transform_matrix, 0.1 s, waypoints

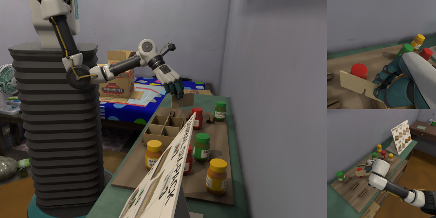R 496 -346 145, 35 5 -93, 36 -93 8, 0, tips 15 40 124, 24 53 126, 6 53 125, -10 43 56, -22 41 51. Base. Camera 268 -1282 450, 17 92 -36, 99 -16 4
matrix: 0.864 0.360 0.352 0.496 0.365 -0.929 0.054 -0.346 0.347 0.082 -0.934 0.145; gripper: 0.000; thumb: 0.015 0.040 0.124; index: 0.024 0.053 0.126; middle: 0.006 0.053 0.125; ring: -0.010 0.043 0.056; little: -0.022 0.041 0.051
base: 0.000 0.000 0.000

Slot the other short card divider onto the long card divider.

matrix: 0.914 0.193 0.356 0.475 0.209 -0.978 -0.007 -0.363 0.347 0.081 -0.935 0.148; thumb: 0.016 0.051 0.120; index: 0.022 0.046 0.123; middle: 0.006 0.047 0.122; little: -0.021 0.041 0.051
base: 0.000 0.001 0.001
